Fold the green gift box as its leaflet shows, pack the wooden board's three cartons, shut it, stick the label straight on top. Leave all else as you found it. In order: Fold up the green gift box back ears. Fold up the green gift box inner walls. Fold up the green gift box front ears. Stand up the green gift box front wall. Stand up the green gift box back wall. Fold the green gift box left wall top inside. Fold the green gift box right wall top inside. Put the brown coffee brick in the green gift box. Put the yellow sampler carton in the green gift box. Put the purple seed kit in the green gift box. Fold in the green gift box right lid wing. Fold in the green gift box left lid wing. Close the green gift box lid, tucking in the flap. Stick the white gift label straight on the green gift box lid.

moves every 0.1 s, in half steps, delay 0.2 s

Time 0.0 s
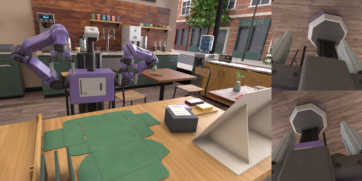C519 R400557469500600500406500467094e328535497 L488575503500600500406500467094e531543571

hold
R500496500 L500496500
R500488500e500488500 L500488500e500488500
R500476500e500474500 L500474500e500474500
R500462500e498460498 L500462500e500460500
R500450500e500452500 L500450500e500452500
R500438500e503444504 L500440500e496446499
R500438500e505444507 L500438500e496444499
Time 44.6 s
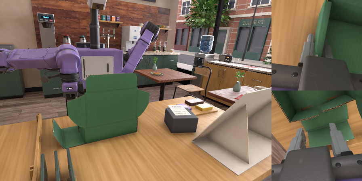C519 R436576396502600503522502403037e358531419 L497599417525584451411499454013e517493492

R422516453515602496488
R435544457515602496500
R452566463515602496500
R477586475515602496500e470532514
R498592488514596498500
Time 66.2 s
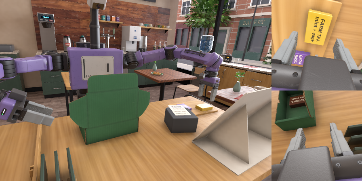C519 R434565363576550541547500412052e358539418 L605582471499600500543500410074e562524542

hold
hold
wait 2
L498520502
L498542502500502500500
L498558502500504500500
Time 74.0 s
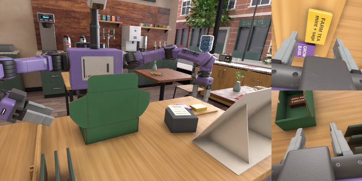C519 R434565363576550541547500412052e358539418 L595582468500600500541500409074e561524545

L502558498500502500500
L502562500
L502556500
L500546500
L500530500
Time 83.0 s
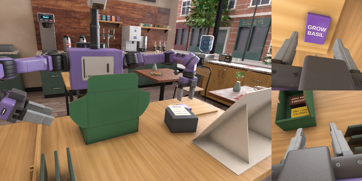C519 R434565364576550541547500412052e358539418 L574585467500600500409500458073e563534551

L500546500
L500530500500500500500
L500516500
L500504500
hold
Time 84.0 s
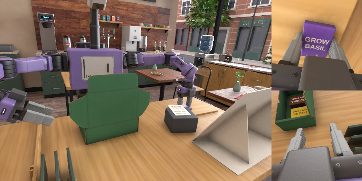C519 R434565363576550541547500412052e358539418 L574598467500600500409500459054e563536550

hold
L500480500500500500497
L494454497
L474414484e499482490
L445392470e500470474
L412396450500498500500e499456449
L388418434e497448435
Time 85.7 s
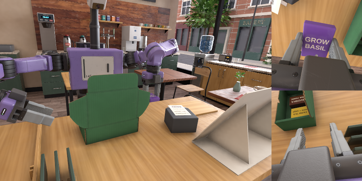C519 R434565363576550541547500412052e358539418 L517573434500600501410501456054e551513510

L362524415498496500500e399506394
L372526418e396514403
L411518442
L456510470
hold
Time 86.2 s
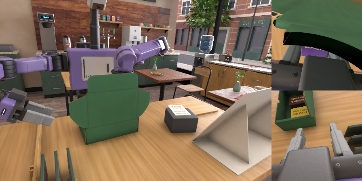C519 R434565363576550541547500412052e358539418 L486577416501600501412501453054e530512485

hold
L504500501498500502500
hold
hold
L500526498
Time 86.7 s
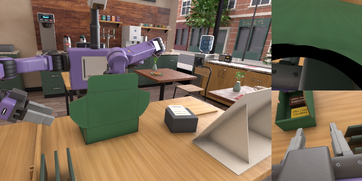C519 R435565364576550541548500412052e358539418 L480578412500600500412500453054e526513482

L501552496
L501574494e500536484
L501572492e500536484
L501560494e502532488
L500538498500500500512e501520492
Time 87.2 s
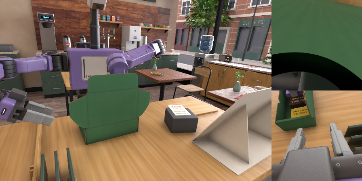C519 R434565363576550541547500412052e358539418 L480586411500600500412500453054e526516480

L500518500
hold
hold
L500500500
hold
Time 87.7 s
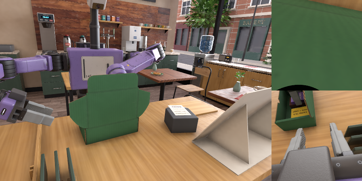C519 R434565363576550541547500412052e358539418 L480594411500600500412500453066e526521479

hold
L499466504
L495434507
L487412524e503452523
R502498500 L472418545e504452527
R515498494 L438446568e499456522
R532498486500500500503 L413478577e486462512
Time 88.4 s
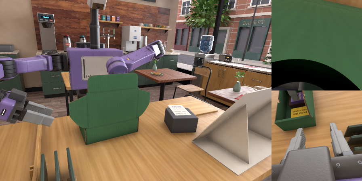C519 R434565363576550541548500412052e358539418 L480585412500600500412500453066e526516481

R543500484 L425514561
R547500484 L461536531
R548500490 L491546509
R551500499 L502542500
R545498508 L502526500
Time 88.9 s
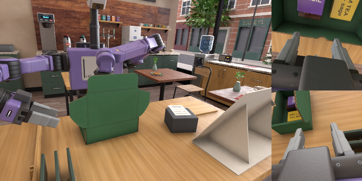C519 R440564361576550541548500412055e367539416 L466581425500600500412500453066e524509483

R536498519
R518502529
R502502543
R491502549
R493500552
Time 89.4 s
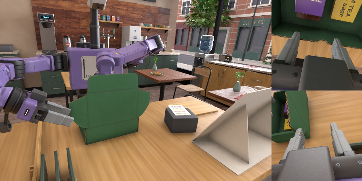C519 R450564364576550541548500412055e369539415 L466584425500600499412500453066e524510482

R503500551502500500500
R515502551
R530502550
R542502548
R553502539e502502500
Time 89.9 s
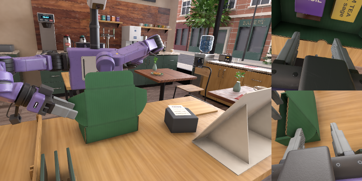C519 R449564375576550541547500412054e356538419 L466584425500600500412500453066e524510482

R557502528e515504496
R556500516e525506491
R555500509500500500491
R548500504
R540504503500500500482
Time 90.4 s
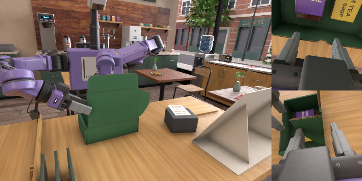C519 R459564384576550541548500412055e356538418 L466584425500600500412500453066e524511482

R522502503500496500500
R509502505500492500472
R501502504500492500500
R502504500
R502504498
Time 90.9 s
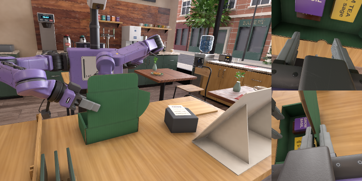C519 R466564385575550543550500413010e362538417 L466584425500600499412500453066e524510482

R502506498502500500500
R502512498
R502518498
R502520498
hold
hold
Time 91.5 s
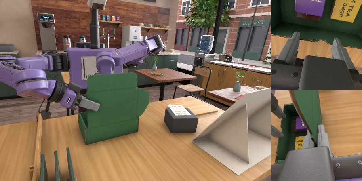C519 R465564386574550545552499415008e363538417 L466584425500600499412500453066e524510482

hold
L502486498e503498504
L508452501500502502500e508484515
L535426511492512503500e542474544
L566422523481526508486e581480573
L597438527464546511500e627514606
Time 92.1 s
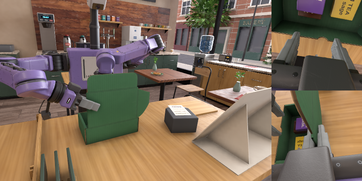C519 R465564385574549545552500415008e363538417 L467580426500600499411499454066e525510483

L614454523451564516500e648554631
L621468514441574518500e645592649
L623476504439578518500e621612653
L625482489439578518500e586616643
L627486475439578516500
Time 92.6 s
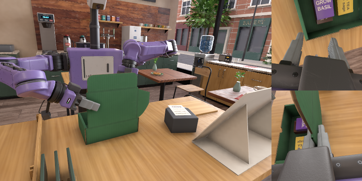C519 R465564386574549545552499415008e363538417 L488567431482594470402481498052e551515507

L623492458439578516500
L615494443437580518500
L599498421437580518500
L584500404439576518500
L557504389450560513500e472550381
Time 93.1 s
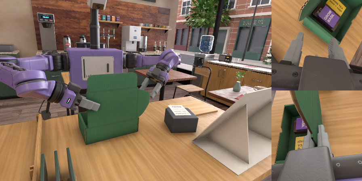C519 R465564386574549545552499415008e363538417 L515564424445569453424482563052e563537531

L534506385466540510500
L511506417481520504500
hold
L498500488
hold
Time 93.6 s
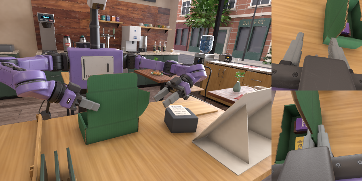C519 R466564385574549545552500415008e363538417 L525564403423550459453500588052e557546509

hold
hold
hold
L501504494
L501506492
hold
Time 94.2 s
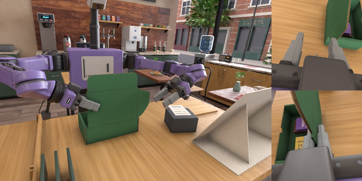C519 R465564386574549545552499415008e363538417 L525564403424550459453501588052e557546508

hold
hold
L499502496
L495502495
L483502490
L471502488502500500504
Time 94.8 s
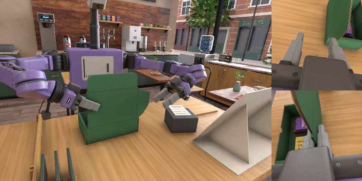C519 R465564386574549545552499415008e363538417 L525564402424550459453501588052e557546507

L463502503
L463504521
L465504534500500500500
L463502531
L456502524
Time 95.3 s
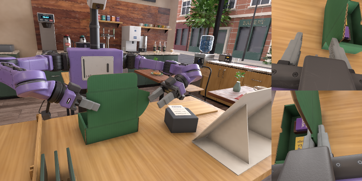C519 R465564386574549545552500415008e363538417 L518564403424550459452500588056e557546509

L448502515
L441502504e500504500
L437502491e494508485
L440502478e489506474
L448502469500500502497
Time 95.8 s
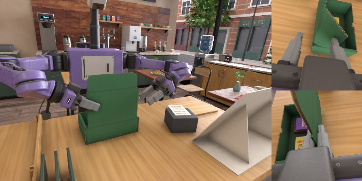C519 R465564386574549545552499415008e363538417 L508565409424550459452501588056e559546514

L457502462
L463502461500500500489
L471502464
L476502470500500500482
L484504484500504500500
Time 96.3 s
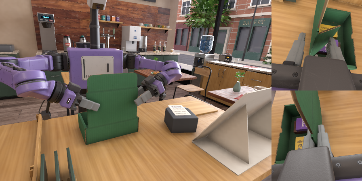C519 R465564386574549545552499415008e363538417 L497564403424550459453500588045e556546507

L493502495500510500472
L498504500
hold
hold
L501506496
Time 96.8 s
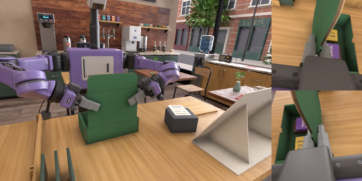C519 R465564386574549545552499415008e363538417 L493564400422550463458500591009e554546502

L501510496
L501516496
hold
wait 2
R503520496502502502517
hold
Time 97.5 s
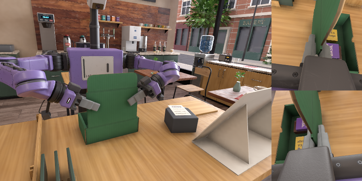C519 R465564386574549545552499415008e362538417 L493564401422550463458501591009e554546502

hold
R501502496500500502500
hold
R496492497500506500500
R490486497500510500503
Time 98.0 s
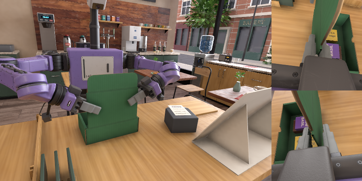C519 R466566386574550545552500414026e362539417 L493564400422549463458501591009e554546502

R475486493500510500500
R461492489500506500526
R450500481
R443502474
R438502467
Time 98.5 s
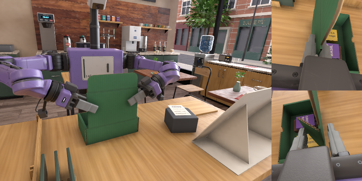C519 R462564385576550541547500412055e357538418 L493564400422549462457501590009e554546502

R437498457
R458474436491500505500
R491446420483500510504
R530416427476502511500
R557402451476502513500
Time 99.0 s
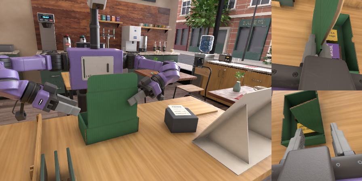C519 R448563377576551540547499412054e353537420 L493564400422549462457501590009e554546502

R579400484474504513500e573444494
R592406508474504513500
R603420530474504513500
R607434543474504511500
R612454555474504511500
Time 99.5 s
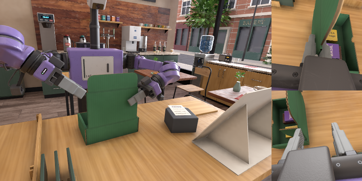C519 R460543369572564528546487412058e370526417 L493564400422549462457501590009e554546502

R605470563476504511500
R562486565485502508500
R514500562495502505500e471486506
R479514552505500505500
R472524545513500506500
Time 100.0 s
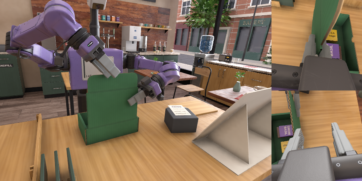C519 R482532381566574514546475415058e380514420 L493564400422549462457501590009e554546502

R477536537517498508500
R482548532521498511500 L505516495
R487560524523498511500
R492566515522500513500
R497570504518500513500
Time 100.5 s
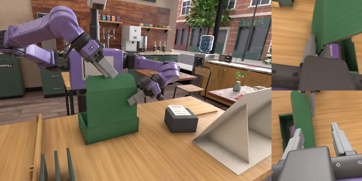C519 R477536392563575519546484413058e372515420 L493564401422549463458502591009e554546502

R503566492515500510500
R506548489509498505500
R505528491
R503512494
hold
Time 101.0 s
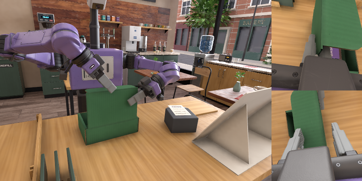C519 R476549394557576530547499412059e373518419 L493564400421549462457501591009e554546502

hold
L502516498504500501517
hold
hold
hold
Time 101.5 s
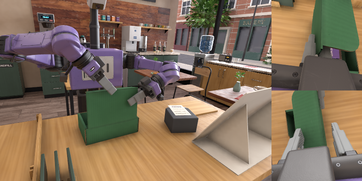C519 R476550394557576531548500412058e374519419 L493566400422550463458501591023e554546502

L500498500500498498500
L504494501500492500500
L510488503500488500500
L522490513500488500503
L531494524500494500528
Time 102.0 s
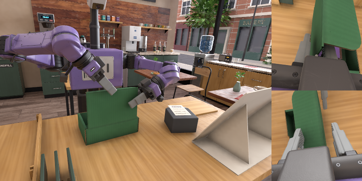C519 R477550393557576531548500412058e374519419 L493566400422550462456500590026e554546502

L544500532
R498506500 L551500537e518510543
R487520518 L561500539
R477536539500500500497 L569500542498500498500
R468550556 L581496557494498485500
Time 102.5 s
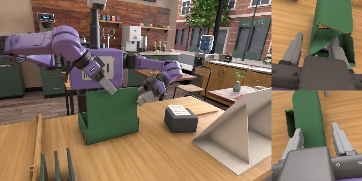C519 R477550394557576531548500412058e373519419 L501565405424550458452500588054e558546510

R464558560e439522504 L591488577488498468486
R466562556e445526505 L597486592479494443500
R471564549498498500500e455526504 L598488596474492426500
R477560539490498497500e455522508 L596496598469490415500
R482554530481500491493 L596504596470490411500
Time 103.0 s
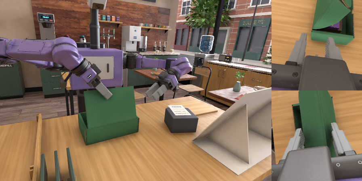C519 R471559404557576530547499412056e362522420 L519563419434559453451514586040e563543528

R485550524475500489500 L596518594468490411500
R487548520476500487500 L597532586468490411500
R488544517479500489500 L593558571471492419500
R490540513483500492500 L580574553475492430500
R493536507485500492500 L550560531486496456500
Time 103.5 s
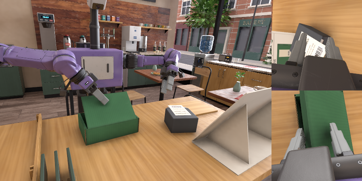C519 R467570412563575520547484413051e351526422 L541565441485572432471562572040e561541560

R493534507487500494500 L522530513493498477500
R488526517496500497500
R482522526505500505533
R485518524515500508500
R490518517519500511500
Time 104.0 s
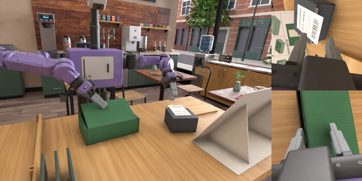C519 R465577415567573511546470416051e346528424 L551575448510564424492577564040e555542573

R495518507521500511500
R497520504518498513500
R500520502519498511500
R500518502517500510500
R500518500513500508500
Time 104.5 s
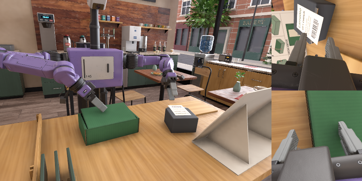C519 R463580419562576520547485413084e346529424 L551575448510564424492577564040e555542573

R500516500507500505500
R500512500504500503500
hold
hold
hold
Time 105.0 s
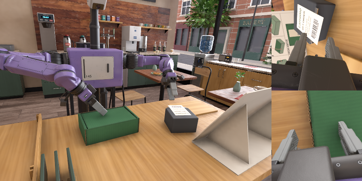C519 R462583419559576527548494413084e349529422 L551575448510564424492577564040e555542573

hold
hold
L500498500
L500498502
hold
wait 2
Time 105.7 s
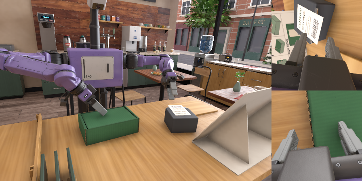C519 R462583419559576526548493412084e349529422 L551575449510564424492577564040e555542573

L504518488
L507534477
L509540461
L511528451
L507514448
L506506454
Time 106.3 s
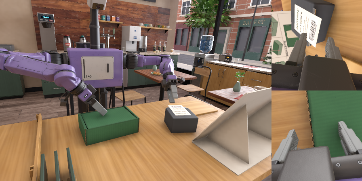C519 R462583419559576526548493412084e349529422 L552579445510564424492577564040e557542570

L504498470
L504494486500500500460
L501494496
L501496496
L500502500
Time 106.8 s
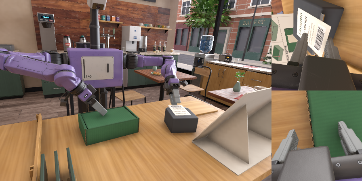C519 R462583419559576526548493412084e349529422 L553580437510564424492576564020e560543562

hold
hold
R500494498 L500486500
R497480494504502503500e496500501 L500466498
R469474478 L500438498
R434478463 L495422495
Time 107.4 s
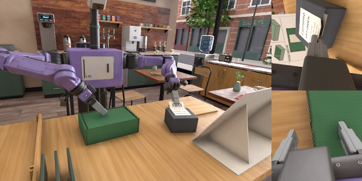C519 R462583419559576527548494412084e349529422 L553579437510564424492577563000e560543561

R413494456500502500500 L466408481500494500500
R417510459 L433404461500490500500
R445524470 L399426444500486500500e521484390
R474528484 L377452437500484500500e514486365
R495524495 L363480439500482500500
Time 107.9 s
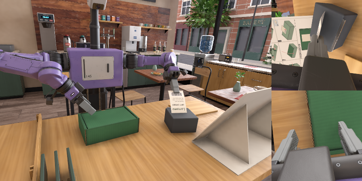C519 R450580412559576527547495412084e340532427 L549562434512564424490577564000e562540555

R500518500 L358492443498482500500
L354502446498482500500
R500516500 L354508446500484500500e451468338
L354514448500484500500e435470342
L353518452500484500500e414468347
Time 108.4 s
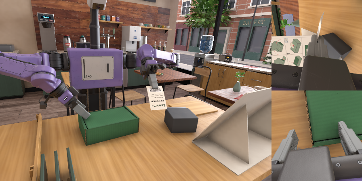C519 R447583410560576526546493412084e337533429 L519556421522564426482577562000e562535523

L351522456500484500500e398462359
L350522460500484502500e380462371
L347524465500484502500e366464385
L356524473500486502500e365474405
L399518482500490500500
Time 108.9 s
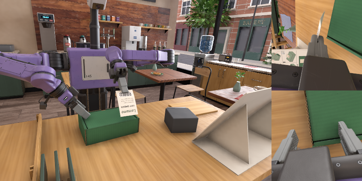C519 R447583410560576525547493412084e337533429 L486559411531564430474577559000e542527489

hold
hold
hold
hold
hold
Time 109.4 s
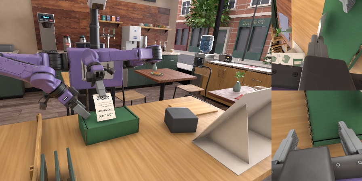C519 R447583410560576525547492412084e337533429 L466563407537564433470577557000e524523477

hold
L501502496
L501502494
hold
hold
